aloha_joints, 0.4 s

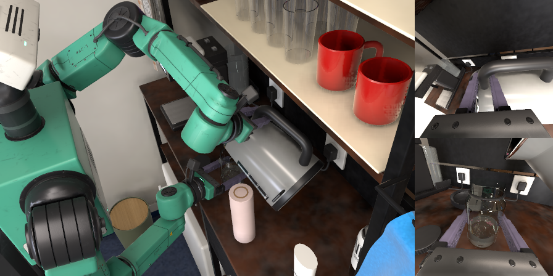R joints -12 -5 -35 81 -110 -18 -76, 475 88 51, 93 30 -21, 31 -95 -1, 68. L joints 118 -3 -106 84 -116 101 89, 510 -4 294, 74 46 -50, 33 -89 -33, 24. Torso joints 823. Camera 196 -606 864, 21 70 -68, 91 -39 -12
[2.051, -0.044, -1.851, 1.463, -2.027, 1.768, 1.559, 0.30, -0.211, -0.089, -0.604, 1.422, -1.926, -0.318, -1.334, 0.85, 0.823]

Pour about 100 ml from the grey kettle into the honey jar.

[1.992, -0.272, -1.894, 1.129, -2.040, 1.779, 1.299, 0.00, -0.215, -0.092, -0.603, 1.423, -1.927, -0.319, -1.340, 0.72, 0.823]
